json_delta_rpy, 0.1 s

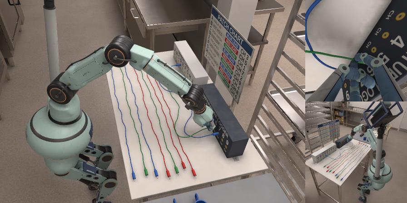R 604 -274 58, 42 0 -91, 91 1 42, 15, tips 0 28 100, 10 -1 146, -9 -2 146. Base. Camera 132 -1050 1037, 18 71 -68, 97 -24 0

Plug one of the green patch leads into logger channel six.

{"arm": {"grip": 0.14, "middle": {"middle_x": -0.5, "middle_y": 1.8, "middle_z": 0.3}}}
